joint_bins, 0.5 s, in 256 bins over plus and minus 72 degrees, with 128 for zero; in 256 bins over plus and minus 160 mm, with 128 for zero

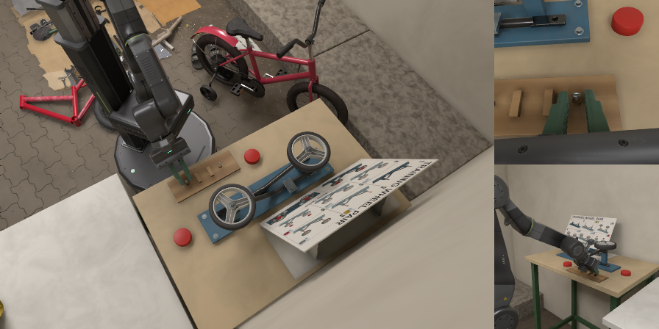R joints 39 9 107 13 18 165, 393 -337 36, 60 -40 -69, -56 -83 0, 19. Torso joints 242. Camera 688 -628 964, -13 40 -91, 93 36 3

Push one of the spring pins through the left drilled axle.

128 128 128 128 128 128 0 128
